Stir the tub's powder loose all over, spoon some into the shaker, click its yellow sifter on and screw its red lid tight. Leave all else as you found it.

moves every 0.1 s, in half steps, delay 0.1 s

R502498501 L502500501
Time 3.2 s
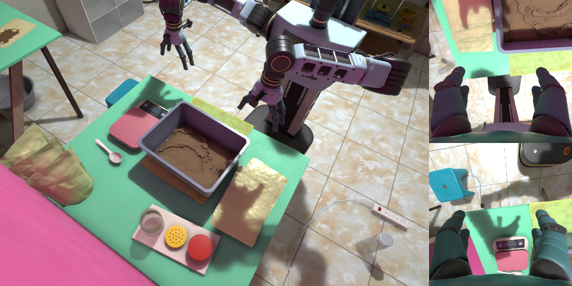C557 R473668464500600500577500437112t519434631i519566631m481566631r481434631e497633534 L547650378500600500423500564112t519566631i519434631m481434631r481566631e622608379

R502494501 L502496501
R502484499e499486498 L502486501e498488501
R502470499e499470498 L504470499e498472501
R504454499e499454498 L504454499e498456501
R504440501e499444498 L504440499e498448501
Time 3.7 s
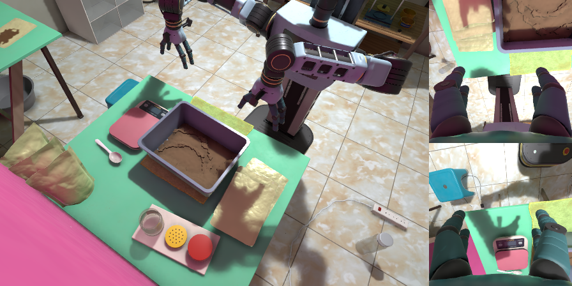C557 R472667464500600500577500437112t519434631i519566631m481566631r481434631e497631534 L547648378500600500423500564112t519566631i519434631m481434631r481566631e622607379

R504432501e499438496 L502432501e497442503
R502430501e499436496 L502432501e497440503
R502436499e499438496 L502436501e496442501
R502440499e499440498 L502440499e498442501
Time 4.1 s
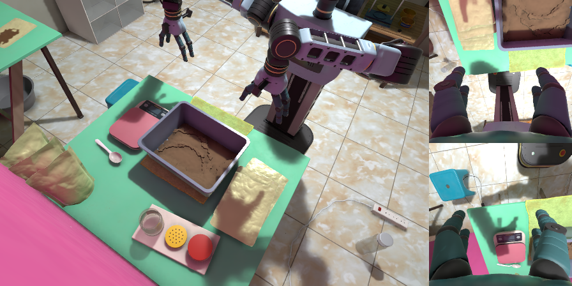C557 R473657464500600500577500437112t519434631i519566631m481566631r481434631e497622534 L547638378500600500423500564112t519566631i519434631m481434631r481566631e622598379

R502440499e499438498 L504440499e498442501
R502440501e499440498 L504440499e498442501
R502440501e499440498 L504442501e498444501
R502442501e499442498 L502442501e498446501
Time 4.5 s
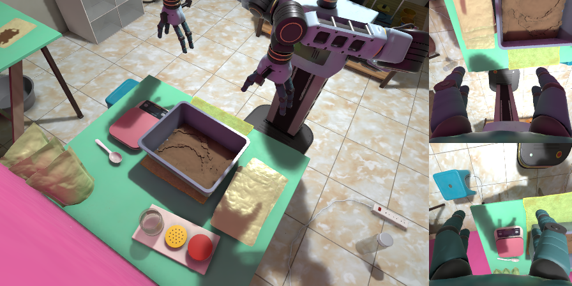C557 R473648464500600500577500437112t519434631i519566631m481566631r481434631e497613534 L547630378500600500423500564112t519566631i519434631m481434631r481566631e622588380

R502444499e499444498 L502444501e498446501
R504442499e499444498 L502444501e498446501
R504444501e499444498 L504446501e498446499
R504452501e500446500 L504454501e499448496
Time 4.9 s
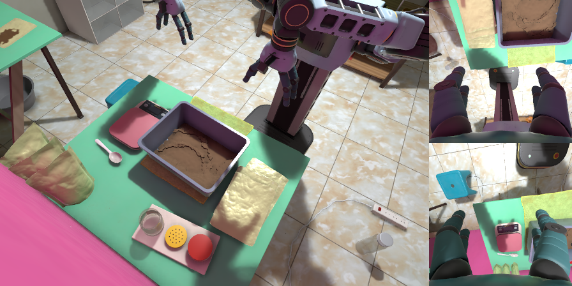C557 R472638464500600500577500437112t519434631i519566631m481566631r481434631e497604534 L547619378500600500423500564112t519566631i519434631m481434631r481566631e622579380

R502466501e501456502 L504466499e499458496
hold
L502492499
hold
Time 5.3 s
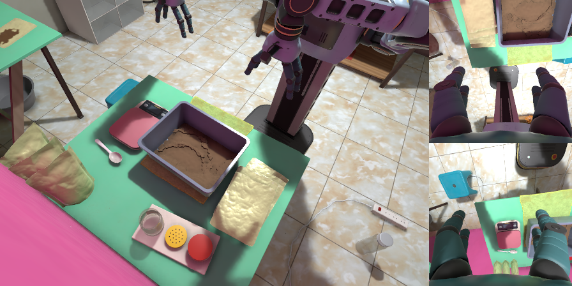C557 R473632464500600500577500437112t519434631i519566631m481566631r481434631e497597534 L547613378500600500423500564112t519566631i519434631m481434631r481566631e622572379

hold
hold
R504496501
R505496496501498502500
R508500490501488502500
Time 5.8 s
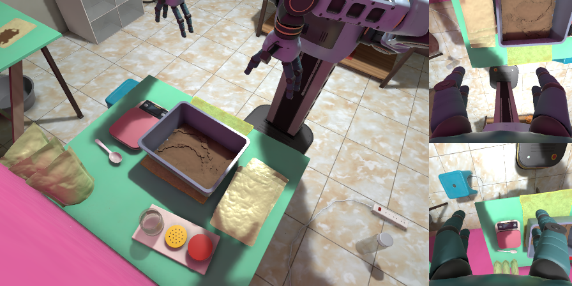C557 R473632464500600500577500437112t519434631i519566631m481566631r481434631e497596534 L547613378500600500423500564112t519566631i519434631m481434631r481566631e622572379

R511504474503474503500e489498476
R517510458505456505500e484498463
R527518439505442505500e477504448
R537526425503430503500e475510440
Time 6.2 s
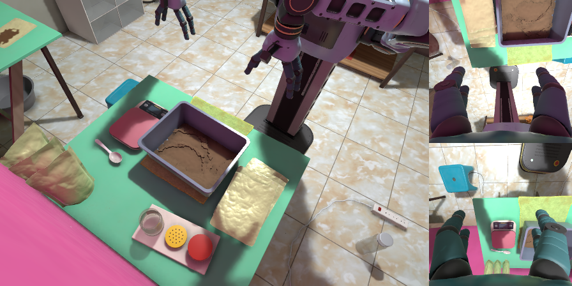C557 R474633460498600502586503449112t519434631i519566631m481566631r481434631e496596531 L547613378500600500423500564112t519566631i519434631m481434631r481566631e622572379

R548534418500424500500e476516434
R554538419499424496500e477528438
R554536427496432495500e480532443
R549532443494446493500e485532452
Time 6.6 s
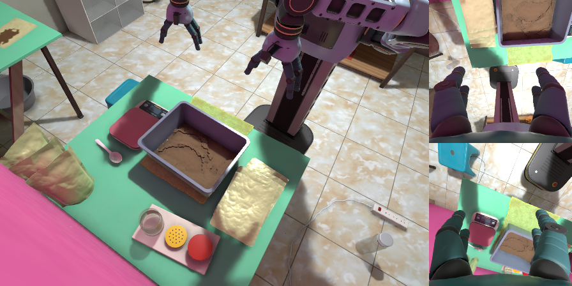C557 R481638447497600503599503487112t519434631i519566631m481566631r481434631e492598522 L547613378500600500423500564112t519566631i519434631m481434631r481566631e622572379

R535522461495464495500e491526474
R521512480497480497500
hold
hold
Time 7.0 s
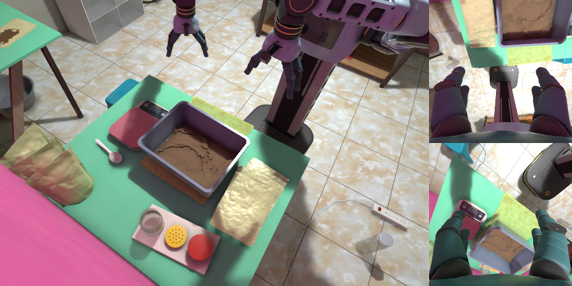C557 R486642441500600501600500507112t519434631i519566631m481566631r481434631e490602516 L547613378500600500423500564112t519566631i519434631m481434631r481566631e622572379

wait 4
R504496501
hold
hold
R504498501
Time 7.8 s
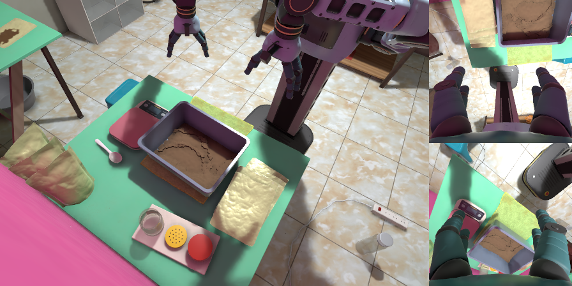C557 R486642441500600500600500508112t519434631i519566631m481566631r481434631e490602516 L547613378500600500423500564112t519566631i519434631m481434631r481566631e622572379

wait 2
L502500501
L504504505504494501500
L502514514511482501500
L501524525521468502500
L497534536532452502500
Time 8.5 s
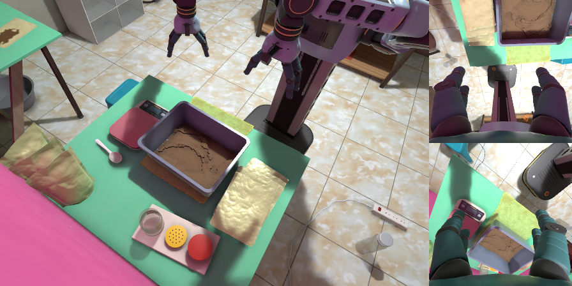C557 R486642441500600500600500508112t519434631i519566631m481566631r481434631e490602516 L547614379500600503420498560112t519566631i519434631m481434631r481566631e622572379

L497540549543436498500e505522482
L496546561554418491500e509524479
L495546572564402482500e510530476
L493544579573388470500e515536473
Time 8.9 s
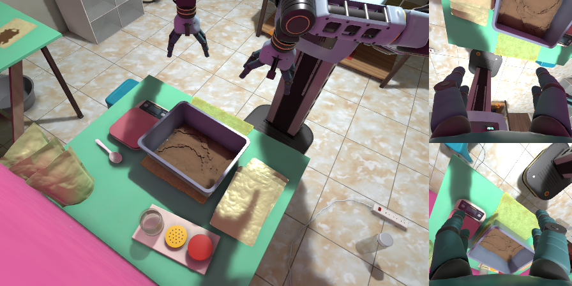C557 R486642441500600500600500508112t519434631i519566631m481566631r481434631e490602516 L546620386497598521406490533112t519566631i519434631m481434631r481566631e624575376

L492538583583378456500
L489528582591370440500
L488518576601364422500
L483508567608364404500
